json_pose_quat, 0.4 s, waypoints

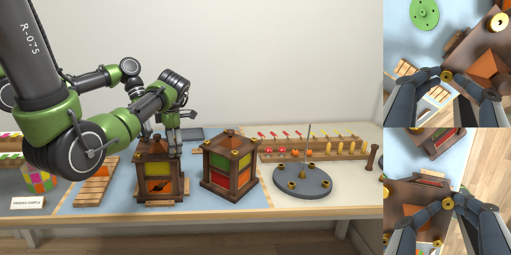R 496 -92 196, -4 -5 -100, -54 -84 6, 23, tips 0 -20 144, 12 21 146, -12 20 146. L 510 68 195, 2 5 -100, -26 -96 -5, 23, tips 0 21 144, 12 -20 146, -12 -19 146. Base. Camera -35 -636 624, 69 59 -42, 64 -77 -4
{"right": {"position": [0.496, -0.092, 0.196], "rotation": [0.030, 0.959, -0.281, -0.012], "gripper": 0.023, "thumb": [0.000, -0.020, 0.144], "index": [0.012, 0.021, 0.146], "middle": [-0.012, 0.020, 0.146]}, "left": {"position": [0.510, 0.068, 0.195], "rotation": [0.026, -0.991, 0.131, -0.005], "gripper": 0.023, "thumb": [0.000, 0.021, 0.144], "index": [0.012, -0.020, 0.146], "middle": [-0.012, -0.019, 0.146]}, "base": [0.000, 0.000, 0.000]}

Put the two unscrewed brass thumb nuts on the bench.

{"right": {"position": [0.498, -0.091, 0.195], "rotation": [0.021, 0.866, -0.500, -0.013], "gripper": 0.026, "thumb": [0.000, -0.022, 0.145], "index": [0.012, 0.022, 0.147], "middle": [-0.012, 0.021, 0.147]}, "left": {"position": [0.508, 0.068, 0.195], "rotation": [0.024, -0.931, 0.365, -0.008], "gripper": 0.028, "thumb": [0.000, 0.023, 0.146], "index": [0.012, -0.022, 0.146], "middle": [-0.012, -0.022, 0.147]}}
